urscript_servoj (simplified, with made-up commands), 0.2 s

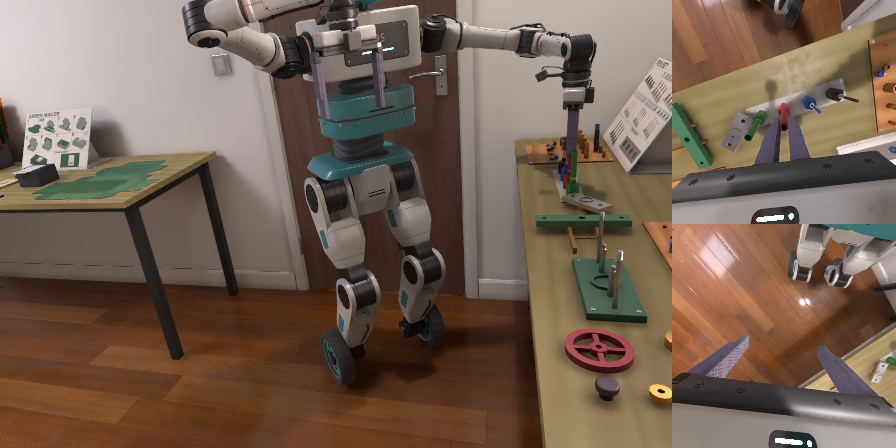R joints 120 50 -98 113 -66 97 -117, 388 -209 1076, 0 0 -100, 0 100 0, 128. L joints 61 65 -64 95 78 -91 66, 458 394 859, 0 0 -100, -62 78 0, 14. Torso joints 360. Base. Camera 1389 -687 1264, -86 34 -39, 42 90 -13
right: servoj([2.1029, 0.8709, -1.7099, 1.9691, -1.1516, 1.6882, -2.0424])
right: rq_move(0)
left: servoj([1.0587, 1.1299, -1.1108, 1.6545, 1.3639, -1.5810, 1.1438])
left: rq_move(228)
set_torso([0.360])
set_base([0.000, 0.000, 0.0000])

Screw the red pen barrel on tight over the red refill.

left: servoj([1.0639, 1.1298, -1.1176, 1.6556, 1.3638, -1.5807, 0.6752])
left: rq_move(235)
set_base([0.000, 0.000, 0.0001])
